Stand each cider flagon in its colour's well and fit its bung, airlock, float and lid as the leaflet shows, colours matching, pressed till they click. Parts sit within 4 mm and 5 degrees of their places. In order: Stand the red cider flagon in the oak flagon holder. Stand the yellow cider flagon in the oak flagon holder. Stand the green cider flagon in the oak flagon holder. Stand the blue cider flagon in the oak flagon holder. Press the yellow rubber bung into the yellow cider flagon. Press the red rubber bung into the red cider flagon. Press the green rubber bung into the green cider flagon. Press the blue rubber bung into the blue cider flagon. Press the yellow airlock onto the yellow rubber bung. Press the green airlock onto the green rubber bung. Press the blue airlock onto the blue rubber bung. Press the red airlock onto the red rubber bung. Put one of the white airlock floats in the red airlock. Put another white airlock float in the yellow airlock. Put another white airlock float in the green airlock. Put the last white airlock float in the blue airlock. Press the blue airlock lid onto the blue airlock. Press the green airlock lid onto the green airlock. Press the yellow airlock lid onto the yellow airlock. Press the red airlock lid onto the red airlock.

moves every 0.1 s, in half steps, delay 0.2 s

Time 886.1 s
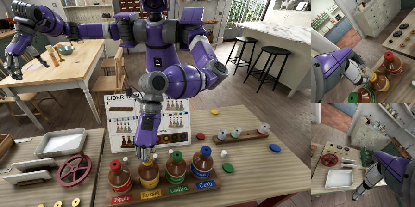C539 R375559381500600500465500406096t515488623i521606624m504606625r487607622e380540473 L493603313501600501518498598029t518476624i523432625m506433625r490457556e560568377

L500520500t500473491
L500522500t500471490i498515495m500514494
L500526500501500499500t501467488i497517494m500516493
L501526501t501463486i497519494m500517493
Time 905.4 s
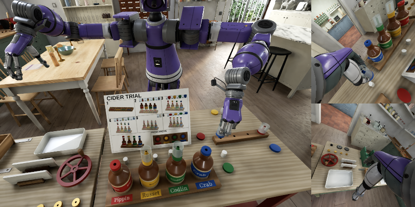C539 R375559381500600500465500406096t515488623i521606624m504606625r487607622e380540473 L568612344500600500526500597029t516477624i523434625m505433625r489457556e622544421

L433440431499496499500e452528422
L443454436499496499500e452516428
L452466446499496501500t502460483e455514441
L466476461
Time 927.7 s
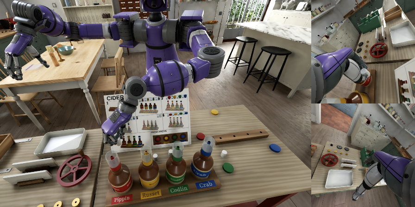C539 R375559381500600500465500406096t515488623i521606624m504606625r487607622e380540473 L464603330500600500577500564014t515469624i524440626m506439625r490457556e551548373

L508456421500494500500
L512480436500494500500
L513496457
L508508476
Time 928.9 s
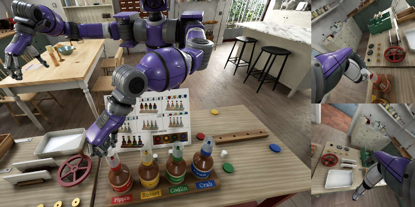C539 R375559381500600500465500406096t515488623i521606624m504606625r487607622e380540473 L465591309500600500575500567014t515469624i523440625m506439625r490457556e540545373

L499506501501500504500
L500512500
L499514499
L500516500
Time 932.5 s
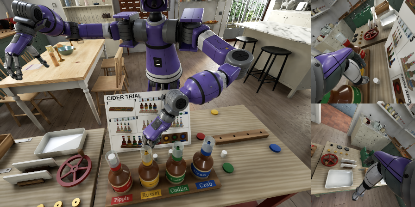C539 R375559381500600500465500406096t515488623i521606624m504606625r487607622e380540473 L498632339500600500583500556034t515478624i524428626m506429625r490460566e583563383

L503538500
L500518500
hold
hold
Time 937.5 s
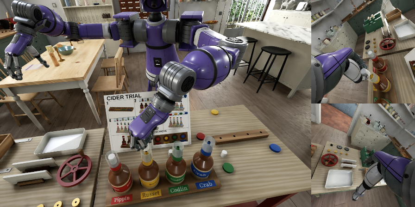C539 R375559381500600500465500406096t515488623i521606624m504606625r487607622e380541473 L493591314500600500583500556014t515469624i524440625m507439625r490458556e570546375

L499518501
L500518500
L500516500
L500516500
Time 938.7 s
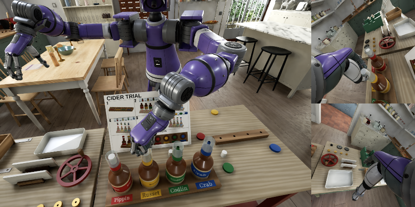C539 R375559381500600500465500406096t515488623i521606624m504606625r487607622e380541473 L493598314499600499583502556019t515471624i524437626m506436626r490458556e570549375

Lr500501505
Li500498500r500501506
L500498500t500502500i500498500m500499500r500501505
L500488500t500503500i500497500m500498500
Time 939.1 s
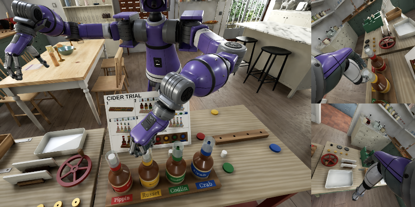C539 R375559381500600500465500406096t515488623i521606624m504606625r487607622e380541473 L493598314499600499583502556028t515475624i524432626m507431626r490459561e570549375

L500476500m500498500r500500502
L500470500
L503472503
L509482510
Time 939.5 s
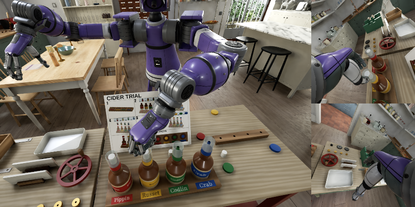C539 R375559381500600500465500406096t515488623i521606624m504606625r487607622e380541473 L493595314498600499583502556033t515477624i524429626m507429626r490460565e570547375

L518494524
L533504543501504499500e550494517
L547512562501510499500e569496527
L558530577501518499500
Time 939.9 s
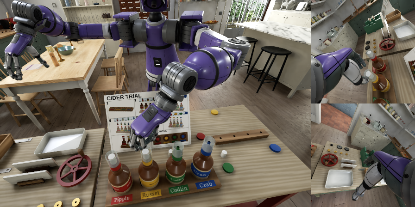C539 R375559381500600500465500406096t515488623i521606624m504606625r487607622e380540473 L496592317499600499583502556034t515478624i524429626m507429626r490460566e576546377

L560558583501524499500
L558580577501524499500
L553596566501520499500
L544608552501514499500
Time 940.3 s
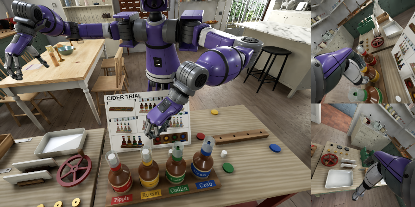C539 R375559381500600500465500406096t515488623i521606624m504606625r487607622e380540473 L507600333499600499590501544034t515478624i524429626m507429626r490460566e593550385

L536614540503510500500e525532526
L525610528e510530515
L519604518500502500500
L509590510
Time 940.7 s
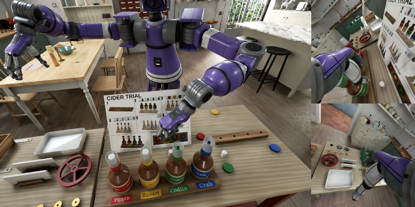C539 R375559381500600500465500406096t515488623i521606624m504606625r487607622e380540473 L516622343500600500593500536034t515478624i524429626m507429626r490460566e598557391

L504572504500502500500
L503552503
L501536501
L500518500
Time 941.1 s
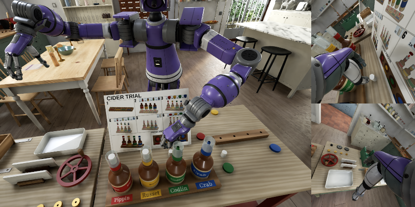C539 R375559381500600500465500406096t515488623i521606624m504606625r487607622e380540473 L518640345500600500594500535034t515478624i524429626m507429626r490460566e596564391

hold
hold
hold
L500508500
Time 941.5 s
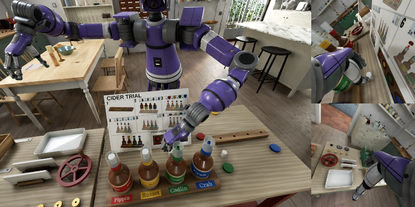C539 R375559381500600500465500406096t515488623i521606624m504606625r487607622e380540473 L518644345500600500594500535034t515478624i524429626m507429626r490460566e596565391

L500518500
L500532500
L499538499
L500536500
L500524500t500497500i500503500m500503500
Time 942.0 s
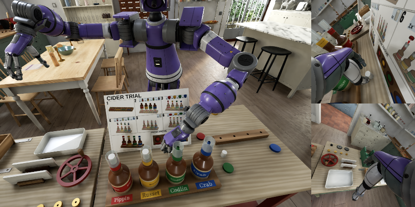C539 R375559381500600500465500406096t515488623i521606624m504606625r487607622e380540473 L518648345500600500594500535034t515478624i524429626m507429626r490460566e594568391

L500516500t501495499i499503499m500503499
L500508500t500498500i500503500m500503500
Lt500496500i500505500m500505500
L500502500
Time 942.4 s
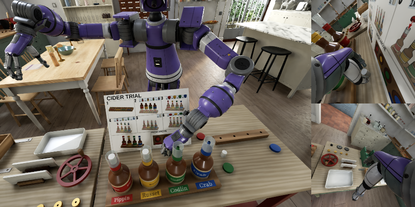C539 R375559381500600500465500406096t515488623i521606624m504606625r487607622e380540473 L518653345500600500594500535028t515474624i524432625m507432625r490460566e593570391

Lt500496500i500505500m500505500
Lt500496500i500505500m500505500
Li500505500m500505500
Lt500501500i500506500m500501500
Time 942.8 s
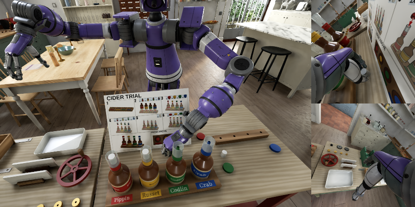C539 R375559381500600500465500406096t515488623i521606624m504606625r487607622e380540473 L518653345500600500594500535019t515471624i524437625m507437626r490460566e593570391

Lt500498499i499501499m500502499
Lt500492498i499502499m500503498r500500499
Lt501488497i499502499m499505498r500500497
L500498500t501491498m499503499
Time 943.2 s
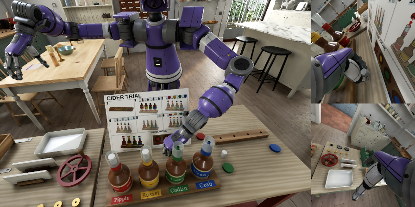C539 R375559381500600500465500406096t515488623i521606624m504606625r487607622e380540473 L518653345500600500594500535017t515472624i524440625m507439625r490460566e593570391

L500486500i499504499m500504499r500500497
L500472500r500500497e509480498
L499452499t500493498m500505498e513470497
L499434499r500500497
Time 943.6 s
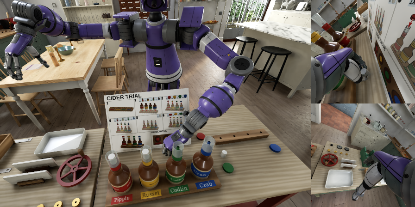C539 R375559381500600500465500406096t515488623i521606624m504606625r487607622e380540473 L518652345500600500594500535015t516469624i524439626m506439626r490460562e594568391

L498414494t500492498
L498398489i500505498r500499497
L497384481t500491498
L494374476t500489497i499505498m500505498r500499498e507450493
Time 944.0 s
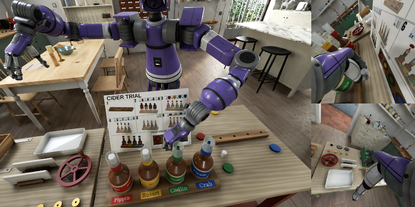C539 R375559381500600500465500406096t515488623i521606624m504606625r487607622e380540473 L518636344500600500594500535015t516469624i523440626m506439625r490459559e598561391

L493372468r500499499
L495372461
L500384449500498500500r500499499
L505392437
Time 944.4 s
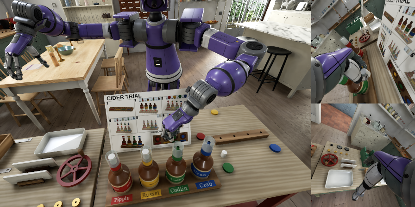C539 R375559381500600500465500406096t515488623i521606624m504606625r487607622e380540473 L517610339500600500594500535015t515469624i524440625m506440625r490458556e598551389

L511424428
L516452424e462480472
L515480439501498499500
L511494458
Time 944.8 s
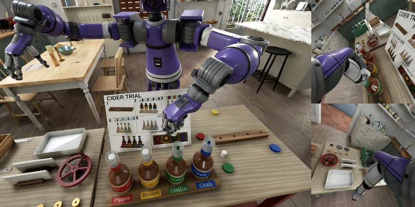C539 R375559381500600500465500406096t515488623i521606624m504606625r487607622e380540473 L518591325500600500593500536015t515469624i524440625m506440625r490457556e591546384

L507506478
L502514493
L500512500
hold
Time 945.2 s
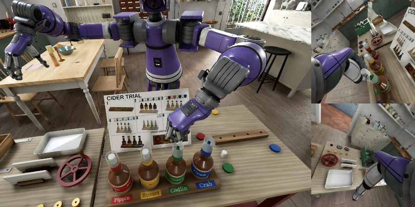C539 R375559381500600500465500406096t515488623i521606624m504606625r487607622e380541473 L520590318500600501593500536015t515469624i524440625m506440625r490457556e588546382

hold
hold
L500504500496500501500t499490498
L501506501493500501500
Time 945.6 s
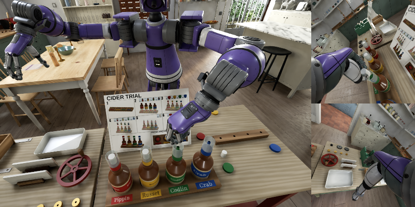C539 R375559381500600500465500406096t515488623i521606624m504606625r487607622e380541473 L520591318500600500593500536015t515469624i524440625m506440625r490457556e588546382

L500506503491500502500
L500508503493500504500
L501512501496500501500
L500514500
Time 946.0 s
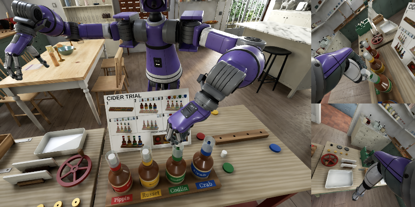C539 R375559381500600500465500406096t515488623i521606624m504606625r487607622e380541473 L520592318499600495593503536015t514469624i523440625m506439625r490457556e591548384

L500516500
L500518500
L500518500
L500514500t500492497i500503499m500504498
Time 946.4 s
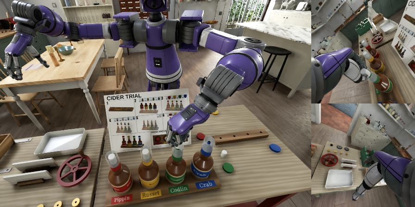C539 R375559381500600500465500406096t515488623i521606624m504606625r487607622e380541473 L520596318499600494593503536015t514469624i523440625m506439625r490457556e591549384

L500508500t500497500i500501500m500501500
L500504500t500501500i500499500m500499500
Lt500501500i500499500m500499500
Lt500502500i500498500m500498500
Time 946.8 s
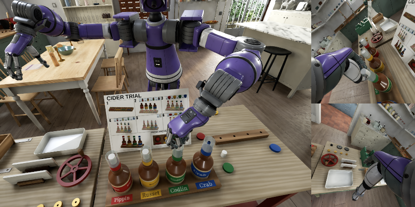C539 R375559381500600500465500406096t515488623i521606624m504606625r487607622e380541473 L520598318499600494593503536017t514470625i524439625m506438626r490457556e591550384

Lt500502500i500497500m500498500
Lt500505500i500494500m500494500r500501502
Lt500504500r500501505
Lt501502500i500496500r500501505
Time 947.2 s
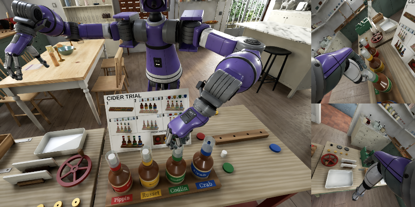C539 R375559381500600500465500406096t515488623i521606624m504606625r487607622e380541473 L520598318499600494593503536023t514473625i524436625m506435626r490457556e591550384

Lr500501506
L500498500t501501500i500498500m500498500r500501505
L500486500t500502500i500497500m500497500r500501504
L500474500
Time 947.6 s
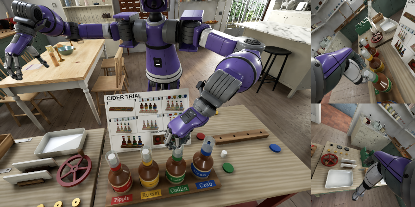C539 R375559381500600500465500406096t515488623i521606624m504606625r487607622e380541473 L520598318499600494593503536029t515476625i524431625m506431626r490459563e591550384

L500470500r500500501
L503472503r500500501
L516478515503498500500
L532488530503496500500
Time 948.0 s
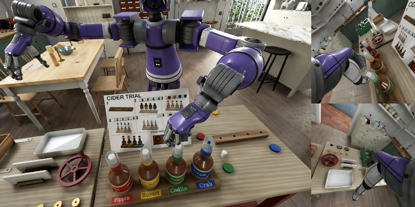C539 R375559381500600500465500406096t515488623i521606624m504606625r487607622e380541473 L521592318499600494593503536034t515477625i524429625m506429626r490460566e591548384

L555492550503490500500e562486546
L575500564503486500500
L592512574503482500500
L602532578504480499500
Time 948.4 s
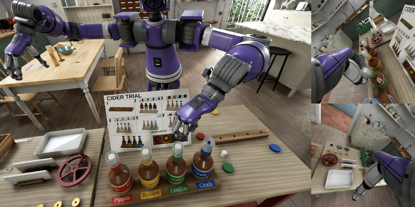C539 R375559381500600500465500406096t515488623i521606624m504606625r487607622e380540473 L531590327499600495591503542034t515477625i524429625m506429626r490460566e603545393

L602548570504476499500
L601564557504476499500
L597582543503476500500
L590590530503478500500
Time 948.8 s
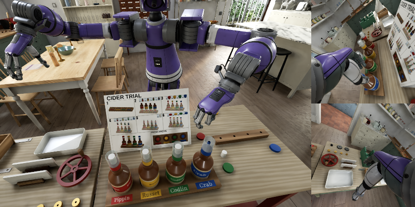C539 R375559381500600500465500406096t515488623i521606624m504606625r487607622e380540473 L552600342500600498582501557034t515477625i524429625m506429626r490460566e619545413

L586598515503480500500
L581602503503482500500
L574604493503484500500
L565598485500488500500
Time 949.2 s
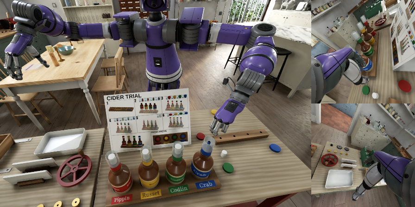C539 R375559381500600500465500406096t515488623i521606624m504606625r487607622e380540473 L571620346500600500573500569034t515477625i524429625m506429626r490460566e623545421

L552588486
L535572488499496499500
L520554493
L507538496
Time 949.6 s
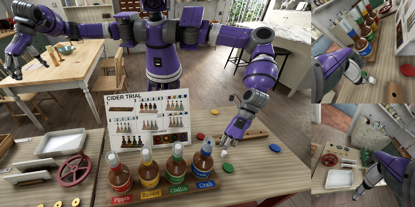C539 R375559381500600500465500406096t515488623i521606624m504606625r487607622e380540473 L582638344500600500569500573034t515477625i524429625m506429626r490460566e620549417

L501520499
hold
hold
hold
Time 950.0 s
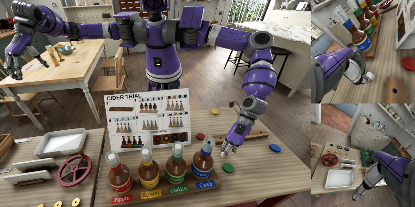C539 R375559381500600500465500406096t515488623i521606624m504606625r487607622e380540473 L583643343500600500568500573034t515477625i524429625m506429626r490460566e619552416

hold
L500508500
L500518500
L499532501
L500540500e488514481
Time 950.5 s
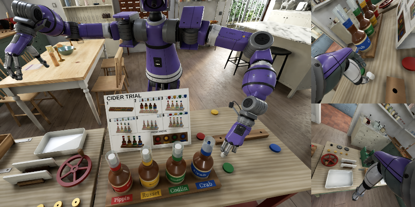C539 R375559381500600500465500406096t515488623i521606624m504606625r487607622e380540473 L583645343500600500568500573034t515477625i524429625m506429626r490460566e619552415

L500536500
L500524500500500500500t500497500i500502500m500503500
L501516501t500495499i500501500m500503499
L500510500t501491498i499503499m500505498r500500497
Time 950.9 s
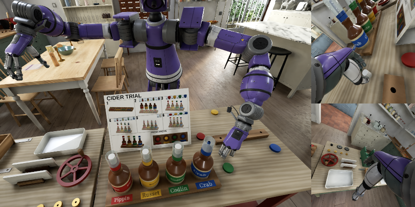C539 R375559381500600500465500406096t515488623i521606624m504606625r487607622e380541473 L583652343500600500568500573033t515477625i524429625m506429626r490460566e617555412

Lt500496500i500504500m500505500r499500500
Lt500498501r500500501
Lt499499501i500503501m500504501
Lt500497500i500504500m500505500
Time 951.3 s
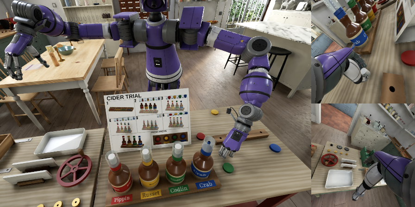C539 R375559381500600500465500406096t515488623i521606624m504606625r487607622e380541473 L583653343500600500568500573022t515471624i524433625m506435625r490460566e617556412

Lt500495500i500505500m500506500
Lt500500499i500505500m500501500
Li500505500
Lt500496499i500501500m500503499
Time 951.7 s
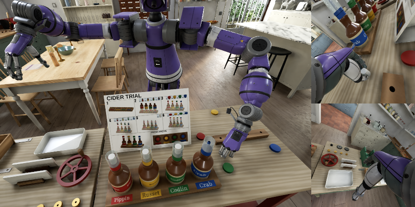C539 R375559381500600500465500406096t515488623i521606624m504606625r487607622e380541473 L583653343500600500568500573017t515470625i524438626m506438626r490460566e617556412

Lt501490498i499501499m500506498r500500498
L500498500m500505498r500500497
L500488500t501490498i499503499r500500497
L500474500i500504499m499505498r500500497
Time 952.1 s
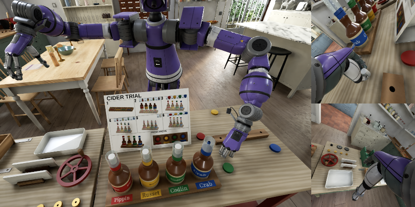C539 R375559381500600500465500406096t515488623i521606624m504606625r487607622e380541473 L583653343500600500568500573015t515469624i523438625m507439626r490460565e617556412

L500456500t500491498m499506498r500500497
L499440499r500500497
L495422497r500500497
L489406494r500499497
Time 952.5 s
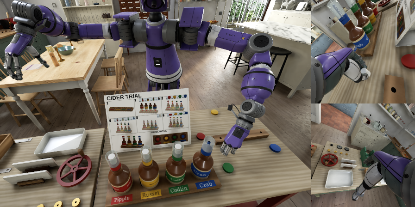C539 R375559381500600500465500406096t515488623i521606624m504606625r487607622e380541473 L583645343500600500568500573015t516468624i524438625m506439626r490460561e619552415

L481392490
L474382489501498501500t500489497i499505498m500506497r500499498
L467380484501496501500t500488496m500507497
L459380478500494500500r500499498
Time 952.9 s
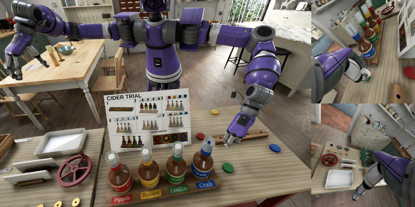C539 R375559381500600500465500406096t515488623i521606624m504606625r487607622e380541473 L579623341500600500568500574014t516468624i524439625m506439626r490458558e622546421

L447390470501492499500
L434398462500490500500t500488497r499499499
L423418453501486501500
L420440448501484501500e460494428
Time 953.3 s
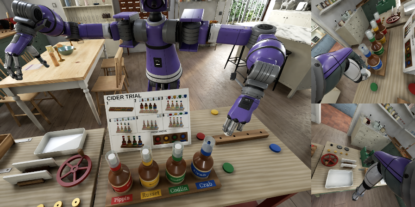C539 R375559381500600500465500406096t515488623i521606624m504606625r487607622e380541473 L568599335500600500563500577014t515468624i524439625m506440626r490457556e621544417

L421462447500486500500e456496429
L433476455499488499500
L451494472500492500500
L466494480
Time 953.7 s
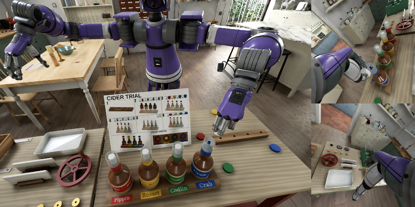C539 R375559381500600500465500406096t515488623i521606624m504606625r487607622e380541473 L552590325500600501555499583014t515468625i524439625m506440626r489457556e612544403

L486506491
L496514496
L500512500
hold
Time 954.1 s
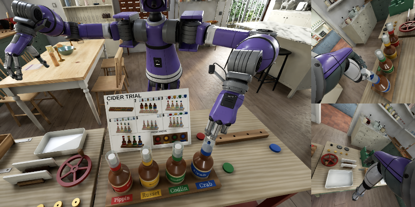C539 R375559381500600500465500406096t515488623i521606624m504606625r487607622e380541473 L548590322500600500554500584014t515468625i524439625m506440626r489457556e609544399

hold
L500500500500498500500
hold
hold
L500504500496500498500
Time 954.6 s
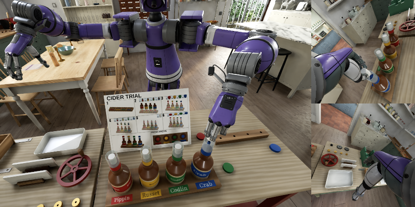C539 R375559381500600500465500406096t515488623i521606624m504606625r487607622e380541473 L548591322500600500553500585014t515468625i524439625m506440626r489457556e609544400

L500506500495500497500
L500508503495500497500
L500508503495500497500
L501510501
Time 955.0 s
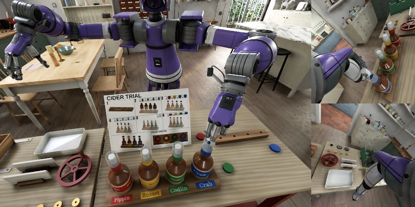C539 R375559381500600500465500406096t515488623i521606624m504606625r487607622e380541473 L548592322501600498553501585014t515468625i524439625m506440626r489457556e610545400

L500514500
L500516500
L500518500
L500516500
